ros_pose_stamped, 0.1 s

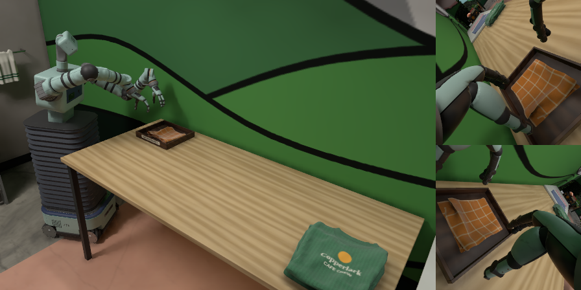R 540 17 200, 1 0 -100, 99 -16 1, 77, tips 13 -5 105, 18 84 105, 4 84 106. L 607 137 201, 1 0 -100, -81 58 -1, 77, tips 12 6 104, 18 -85 105, 3 -84 105. Base. Camera 1323 -1960 1020, -13 88 -45, 99 16 3
right_pose: {position: {x: 0.5399, y: 0.0172, z: 0.1999}, orientation: {x: 0.763, y: 0.646, z: 0.004, w: 0.002}}
right_gripper: {position: 0.0770}
right_thumb: {thumb_x: 0.0125, thumb_y: -0.0054, thumb_z: 0.1046}
right_index: {index_x: 0.0181, index_y: 0.0845, index_z: 0.1052}
right_middle: {middle_x: 0.0035, middle_y: 0.0838, middle_z: 0.1057}
left_pose: {position: {x: 0.6068, y: 0.1372, z: 0.2012}, orientation: {x: -0.458, y: 0.889, z: -0.005, w: 0.004}}
left_gripper: {position: 0.0773}
left_thumb: {thumb_x: 0.0124, thumb_y: 0.0057, thumb_z: 0.1045}
left_index: {index_x: 0.0175, index_y: -0.0845, index_z: 0.1053}
left_middle: {middle_x: 0.0030, middle_y: -0.0839, middle_z: 0.1054}
base: {forward: 0.0000, left: 0.0000, turn_left: 0.000}

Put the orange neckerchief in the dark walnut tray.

right_pose: {position: {x: 0.5217, y: 0.0076, z: 0.2074}, orientation: {x: 0.763, y: 0.647, z: 0.005, w: 0.006}}
right_gripper: {position: 0.0806}
right_thumb: {thumb_x: 0.0126, thumb_y: -0.0110, thumb_z: 0.1028}
right_index: {index_x: 0.0180, index_y: 0.0884, index_z: 0.1044}
right_middle: {middle_x: 0.0036, middle_y: 0.0892, middle_z: 0.1047}
left_pose: {position: {x: 0.5917, y: 0.1320, z: 0.2084}, orientation: {x: -0.458, y: 0.889, z: -0.005, w: 0.002}}
left_gripper: {position: 0.0806}
left_thumb: {thumb_x: 0.0125, thumb_y: 0.0109, thumb_z: 0.1035}
left_index: {index_x: 0.0175, index_y: -0.0883, index_z: 0.1045}
left_middle: {middle_x: 0.0031, middle_y: -0.0892, middle_z: 0.1052}
base: {forward: 0.0001, left: -0.0001, turn_left: 0.000}
